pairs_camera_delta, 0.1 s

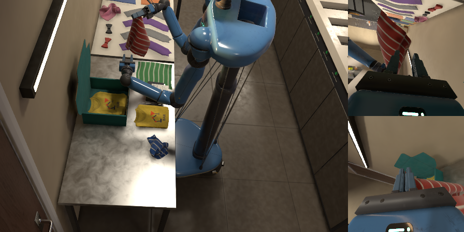R -242 -607 1955, -81 46 -37, -41 2 91, 6. L -291 -372 2027, -6 -73 69, -99 -5 -13, 35. Base. Camera 1653, 13 -60 -79

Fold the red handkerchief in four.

R: grip=-3 | base forward=+0 left=+0 turn_left=+0.0
